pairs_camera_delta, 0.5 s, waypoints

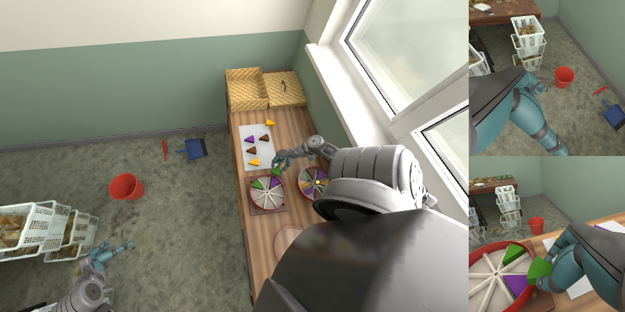R 226 66 871, -29 81 51, -87 -44 21, 16, tips 15 24 124, 15 68 126, 6 44 67, -10 41 59. L -424 321 599, 23 -15 96, 96 -15 -25, 96, tips 15 12 123, 21 -106 124, 4 -106 125, -13 -107 122. Base. Camera 909, 0 -43 -90

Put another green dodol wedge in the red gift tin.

R: position x=-4 y=+64 z=-31 rotation rx=+0.0 ry=-16.3 rz=-34.3 grip=-15 thumb thumb_x=+0 thumb_y=+6 thumb_z=-1 index index_x=+1 index_y=-6 index_z=-1 middle middle_x=+0 middle_y=+0 middle_z=+0 ring ring_x=+0 ring_y=+0 ring_z=+0 | L: position x=+0 y=+0 z=+0
